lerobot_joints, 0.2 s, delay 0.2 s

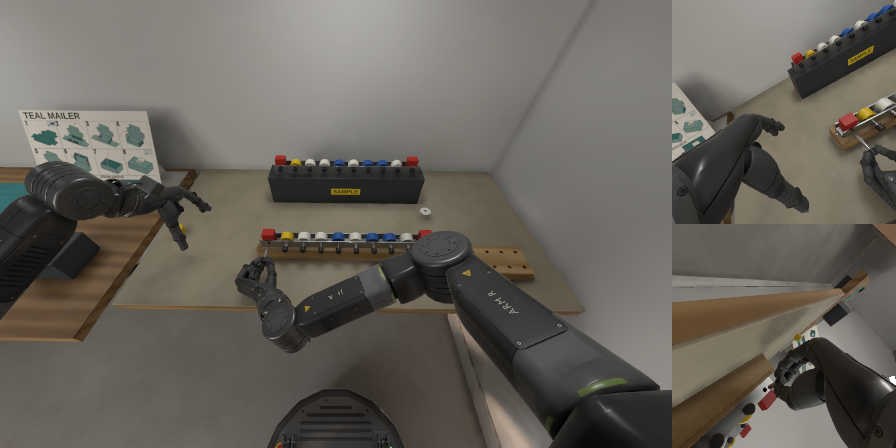R joints 69 -3 -114 95 -16 -67 -5, 440 186 64, 100 3 -6, -5 91 -41, 6, tips 15 37 124, 24 58 125, 6 59 125, -11 43 56, -22 42 51. L joints 32 64 -17 113 64 -75 33, 471 333 173, 0 -21 -98, -100 2 0, 96, tips 15 13 123, 24 -106 124, 6 -106 126, -10 -40 66, -21 -39 60. Torso joints 295. Base. Head 0 45. Camera 92 3 585, 68 0 -73, 0 -100 0
{"right_j1.pos": 68.7, "right_j2.pos": -3.1, "right_j3.pos": -113.7, "right_j4.pos": 94.6, "right_j5.pos": -15.7, "right_j6.pos": -66.8, "right_j7.pos": -4.6, "right_grip.pos": 6, "right_thumb_x.pos": 14.9, "right_thumb_y.pos": 37.3, "right_thumb_z.pos": 123.9, "right_index_x.pos": 23.7, "right_index_y.pos": 57.8, "right_index_z.pos": 125.1, "right_middle_x.pos": 6.3, "right_middle_y.pos": 58.7, "right_middle_z.pos": 124.7, "right_ring_x.pos": -10.6, "right_ring_y.pos": 42.8, "right_ring_z.pos": 55.8, "right_little_x.pos": -22.1, "right_little_y.pos": 42.0, "right_little_z.pos": 51.2, "left_j1.pos": 32.0, "left_j2.pos": 63.6, "left_j3.pos": -17.1, "left_j4.pos": 112.9, "left_j5.pos": 64.4, "left_j6.pos": -74.5, "left_j7.pos": 32.9, "left_grip.pos": 100, "left_thumb_x.pos": 15.2, "left_thumb_y.pos": 12.6, "left_thumb_z.pos": 122.9, "left_index_x.pos": 23.7, "left_index_y.pos": -106.2, "left_index_z.pos": 124.1, "left_middle_x.pos": 6.3, "left_middle_y.pos": -106.2, "left_middle_z.pos": 125.6, "left_ring_x.pos": -10.2, "left_ring_y.pos": -40.0, "left_ring_z.pos": 66.0, "left_little_x.pos": -21.1, "left_little_y.pos": -39.4, "left_little_z.pos": 59.7, "t1.pos": 294.6, "forward.pos": 0.0, "left.pos": 0.0, "turn_left.pos": 0.0, "pan.pos": -0.1, "tilt.pos": 44.9}

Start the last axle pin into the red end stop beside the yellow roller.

{"right_j1.pos": 67.8, "right_j2.pos": -2.2, "right_j3.pos": -112.7, "right_j4.pos": 94.2, "right_j5.pos": -16.3, "right_j6.pos": -65.4, "right_j7.pos": -5.4, "right_grip.pos": 0, "right_thumb_x.pos": 16.6, "right_thumb_y.pos": 53.0, "right_thumb_z.pos": 118.1, "right_index_x.pos": 22.2, "right_index_y.pos": 50.0, "right_index_z.pos": 122.1, "right_middle_x.pos": 5.7, "right_middle_y.pos": 50.9, "right_middle_z.pos": 120.8, "right_ring_x.pos": -10.3, "right_ring_y.pos": 42.6, "right_ring_z.pos": 55.8, "right_little_x.pos": -21.3, "right_little_y.pos": 41.1, "right_little_z.pos": 52.0, "left_j1.pos": 31.9, "left_j2.pos": 63.5, "left_j3.pos": -17.1, "left_j4.pos": 112.9, "left_j5.pos": 64.4, "left_j6.pos": -74.4, "left_j7.pos": 32.8, "left_grip.pos": 100, "left_thumb_x.pos": 15.1, "left_thumb_y.pos": 12.0, "left_thumb_z.pos": 123.4, "left_index_x.pos": 23.8, "left_index_y.pos": -106.2, "left_index_z.pos": 124.1, "left_middle_x.pos": 6.2, "left_middle_y.pos": -106.4, "left_middle_z.pos": 125.5, "left_ring_x.pos": -10.2, "left_ring_y.pos": -39.9, "left_ring_z.pos": 65.9, "left_little_x.pos": -20.8, "left_little_y.pos": -39.4, "left_little_z.pos": 59.8, "t1.pos": 295.5, "forward.pos": 0.0, "left.pos": 0.1, "turn_left.pos": 0.0, "pan.pos": -0.1, "tilt.pos": 44.9}
